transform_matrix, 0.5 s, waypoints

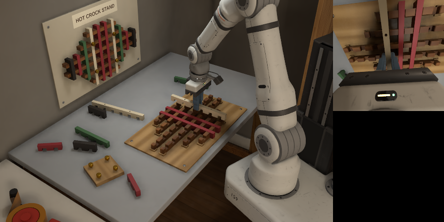R 20 -421 862, -1 -1 -100, 94 34 -1, 13. Base. Camera 803 534 1671, -46 -69 -56, -83 56 -2
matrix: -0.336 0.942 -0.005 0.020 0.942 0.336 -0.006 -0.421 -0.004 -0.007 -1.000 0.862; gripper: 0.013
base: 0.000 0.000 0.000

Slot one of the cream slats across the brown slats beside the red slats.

matrix: -0.334 0.942 -0.001 0.020 0.942 0.334 0.001 -0.421 0.001 0.000 -1.000 0.852; gripper: 0.000
